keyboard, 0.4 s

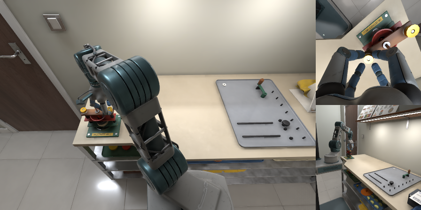R -232 565 433, 0 100 0, -16 0 99, 33, tips 0 -26 157, 27 0 157, 0 26 158, -26 0 157. Base. Head -3 52. Camera 734, 0 78 62, 100 0 0

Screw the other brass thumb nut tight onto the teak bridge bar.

> f6 e2 x10 thumb 0 4 0 index -4 0 0 middle 0 -5 0 ring 4 0 0
